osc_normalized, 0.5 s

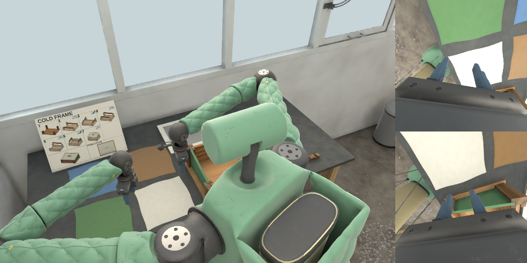R 533 -123 182, 0 0 -100, 90 -43 0, 40. L 554 148 179, 0 0 -100, 66 -75 0, 57. Base. Camera -295 489 1235, 58 -51 -63, -67 -74 -3

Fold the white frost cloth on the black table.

[-0.056, 0.113, -0.322, 0.011, 0.004, 0.163, 0.28, 0.112, -0.270, -0.125, 0.007, 0.000, 0.526, 0.20, 0.000, 0.000, 0.000]
